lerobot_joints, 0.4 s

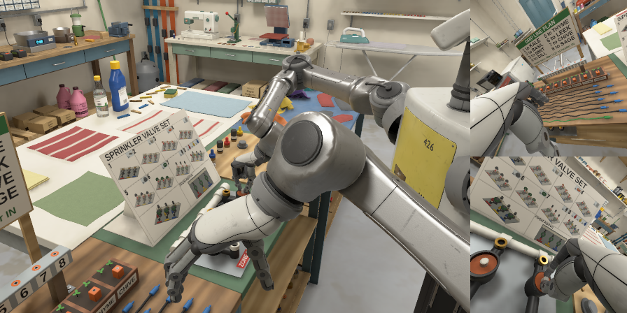R joints 64 77 -75 129 -134 88 -70, 492 -326 913, 0 0 -100, 78 -63 0, 0, tips 17 38 133, 17 61 135, 7 48 68, -11 46 60. L joints 57 86 -32 133 76 -84 61, 560 334 1179, 0 0 -100, -100 0 0, 104, tips 9 10 133, 25 -112 135, 6 -113 135, -11 -113 131. Torso joints 730. Base. Camera 560 716 1567, -4 -89 -46, -100 4 1
{"right_j1.pos": 63.7, "right_j2.pos": 77.1, "right_j3.pos": -74.7, "right_j4.pos": 129.1, "right_j5.pos": -133.8, "right_j6.pos": 88.0, "right_j7.pos": -69.6, "right_grip.pos": 0, "right_thumb_x.pos": 16.5, "right_thumb_y.pos": 38.0, "right_thumb_z.pos": 133.5, "right_index_x.pos": 17.5, "right_index_y.pos": 61.0, "right_index_z.pos": 135.4, "right_middle_x.pos": 7.5, "right_middle_y.pos": 48.5, "right_middle_z.pos": 67.5, "right_ring_x.pos": -10.9, "right_ring_y.pos": 46.2, "right_ring_z.pos": 60.0, "left_j1.pos": 56.8, "left_j2.pos": 86.5, "left_j3.pos": -32.2, "left_j4.pos": 132.7, "left_j5.pos": 75.9, "left_j6.pos": -83.9, "left_j7.pos": 61.3, "left_grip.pos": 100, "left_thumb_x.pos": 8.8, "left_thumb_y.pos": 9.9, "left_thumb_z.pos": 133.1, "left_index_x.pos": 24.9, "left_index_y.pos": -112.5, "left_index_z.pos": 134.8, "left_middle_x.pos": 6.5, "left_middle_y.pos": -112.6, "left_middle_z.pos": 135.3, "left_ring_x.pos": -11.3, "left_ring_y.pos": -113.2, "left_ring_z.pos": 131.3, "t1.pos": 729.7, "forward.pos": 0.0, "left.pos": 0.0, "turn_left.pos": 0.0}

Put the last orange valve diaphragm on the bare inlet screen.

{"right_j1.pos": 63.6, "right_j2.pos": 76.9, "right_j3.pos": -74.8, "right_j4.pos": 129.1, "right_j5.pos": -134.1, "right_j6.pos": 88.0, "right_j7.pos": -69.4, "right_grip.pos": 0, "right_thumb_x.pos": 17.2, "right_thumb_y.pos": 48.8, "right_thumb_z.pos": 130.6, "right_index_x.pos": 18.6, "right_index_y.pos": 50.4, "right_index_z.pos": 131.5, "right_middle_x.pos": 7.4, "right_middle_y.pos": 48.5, "right_middle_z.pos": 67.9, "right_ring_x.pos": -10.9, "right_ring_y.pos": 46.1, "right_ring_z.pos": 60.4, "left_j1.pos": 56.8, "left_j2.pos": 86.5, "left_j3.pos": -32.2, "left_j4.pos": 132.8, "left_j5.pos": 75.9, "left_j6.pos": -83.9, "left_j7.pos": 61.3, "left_grip.pos": 100, "left_thumb_x.pos": 8.8, "left_thumb_y.pos": 9.9, "left_thumb_z.pos": 133.1, "left_index_x.pos": 24.9, "left_index_y.pos": -112.5, "left_index_z.pos": 134.8, "left_middle_x.pos": 6.5, "left_middle_y.pos": -112.5, "left_middle_z.pos": 135.3, "left_ring_x.pos": -11.3, "left_ring_y.pos": -113.2, "left_ring_z.pos": 131.3, "t1.pos": 729.7, "forward.pos": 0.0, "left.pos": 0.0, "turn_left.pos": 0.0}
